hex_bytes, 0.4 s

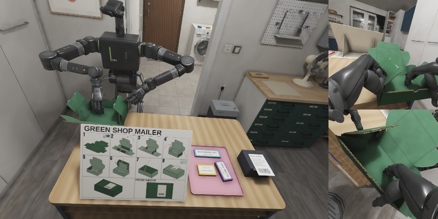R -341 679 863, -5 99 14, 26 15 -95, 93, tips 15 -7 124, 21 100 125, 4 101 125, -12 101 121, -28 100 105. L -183 608 847, -77 53 -36, -14 41 90, 0, tips 21 -44 81, 17 -49 125, 6 -44 74, -10 -40 67, -22 -38 59. Base. Camera 1564, 6 61 79, 99 -10 0

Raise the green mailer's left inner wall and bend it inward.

7FC8038028008008003118008008008008008008008008008008008008008008007C071064F6B98E5701FFF800800800800800800800800800800800800800800800800800800
